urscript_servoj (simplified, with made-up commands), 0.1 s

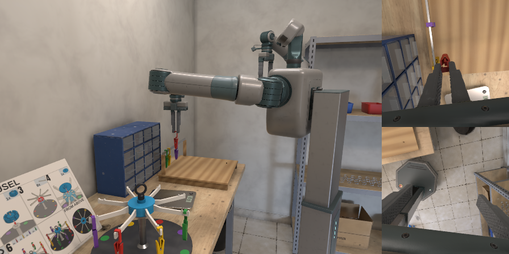R joints 134 68 -84 126 -46 115 -110, 338 -354 548, 0 0 -100, 0 -100 0, 128. L joints 97 35 -97 99 95 -86 -2, 624 171 271, 1 0 -100, -91 -41 -1, 15. Torso joints 894. Base. Camera -336 1221 571, 62 -76 -19, -78 -63 0
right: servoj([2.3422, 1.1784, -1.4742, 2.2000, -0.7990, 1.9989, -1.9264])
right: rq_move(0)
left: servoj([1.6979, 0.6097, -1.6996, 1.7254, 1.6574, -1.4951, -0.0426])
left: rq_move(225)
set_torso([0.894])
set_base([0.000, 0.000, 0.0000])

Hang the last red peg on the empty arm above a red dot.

right: servoj([2.3431, 1.1766, -1.4739, 2.1998, -0.7982, 1.9986, -1.9248])
left: servoj([1.7303, 0.6997, -1.6944, 1.7977, 1.6849, -1.5204, 0.1911])
left: rq_move(255)
set_base([0.000, 0.000, 0.0001])
